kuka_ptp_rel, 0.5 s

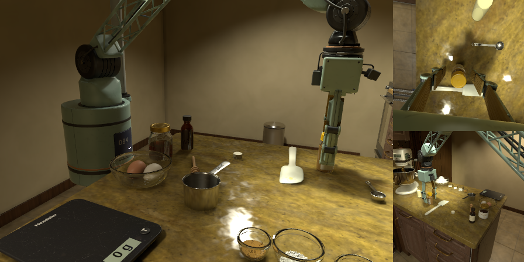R joints 13 50 76 0 55 -13, 940 -206 58, -1 0 -100, 0 -100 0, 85. Torso joints 143. Camera 890 -1008 321, -36 89 -28, 93 38 1

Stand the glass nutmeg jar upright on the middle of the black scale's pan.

PTP_REL {A1 0.01, A2 0.34, A3 0.18, A4 0.00, A5 -0.51, A6 -0.01}
GRIP(85.2)
